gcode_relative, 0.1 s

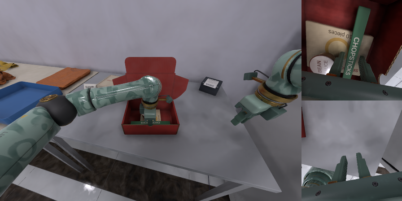R 445 -321 152, 14 0 -99, 26 -97 3, 23. L 530 2 34, 0 0 -100, -100 0 0, 34. Base. Head 0 40. Camera 215 0 442, 76 0 -65, 0 -100 0

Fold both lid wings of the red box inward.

T1 G91 G1 X-1.2 Y-0.1 Z10.2 A0.0 B-0.4 C0.0 S22.7
T2 G91 G1 X-0.3 Y-0.2 Z10.2 A0.0 B-0.4 C0.0 S34.3
